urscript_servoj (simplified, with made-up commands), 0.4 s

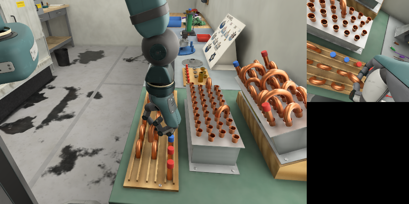R joints 36 44 118 17 19, 381 -205 118, -34 49 -80, 46 -66 -60, 1, tips 18 35 106, 18 58 107, 7 44 63. Torso joints 847. Base. Camera 194 -584 468, 39 75 -53, 89 -46 -1
servoj([0.6339, 0.7724, 2.0624, 0.3008, 0.3234])
rq_move(251)
set_thumb([0.018, 0.035, 0.106])
set_index([0.018, 0.058, 0.107])
set_middle([0.007, 0.044, 0.063])
set_torso([0.847])
set_base([0.000, 0.000, 0.0000])

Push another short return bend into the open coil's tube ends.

servoj([0.4768, 0.8156, 1.8473, 0.4798, 1.0978])
rq_move(255)
set_thumb([0.020, 0.052, 0.096])
set_index([0.022, 0.040, 0.096])
set_middle([0.007, 0.045, 0.063])
set_base([0.000, 0.000, -0.0002])
